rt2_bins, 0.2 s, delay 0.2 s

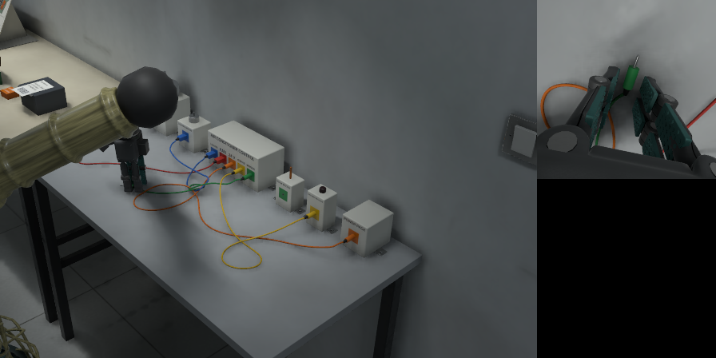R 595 -83 20, 3 -4 -100, 69 72 -1, 29. Base. Camera -80 -1534 1005, 53 67 -53, 79 -61 2

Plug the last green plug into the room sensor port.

0 128 128 128 128 128 128 255 128 128 128
